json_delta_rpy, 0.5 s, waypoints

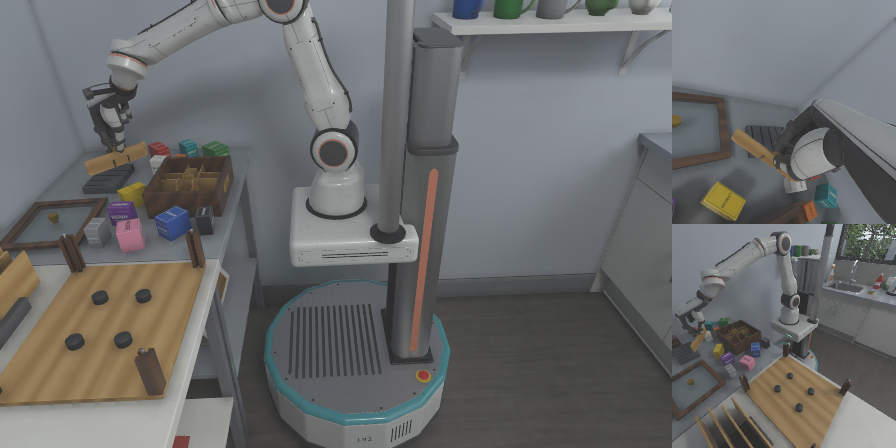R 677 -149 934, 4 -6 -100, 78 -62 6, 0, tips 22 56 176, 34 76 178, 9 75 178, -14 59 80, -31 59 72. Base. Camera 106 1062 1441, -3 -83 -55, -100 5 -1

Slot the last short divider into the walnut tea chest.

{"arm": {"position": {"x": -35.8, "y": 18.5, "z": 0.4}, "rotation": {"roll": 0.5, "pitch": -0.4, "yaw": 23.8}, "thumb": {"thumb_x": 2.3, "thumb_y": 23.7, "thumb_z": -9.3}, "index": {"index_x": -2.3, "index_y": -10.2, "index_z": -4.5}, "middle": {"middle_x": -1.4, "middle_y": -12.0, "middle_z": -6.1}, "ring": {"ring_x": -0.5, "ring_y": 3.1, "ring_z": -1.1}, "little": {"little_x": 0.7, "little_y": -0.3, "little_z": 0.4}}, "base": {"forward": -0.1, "left": 0.1, "turn_left": 0.0}}
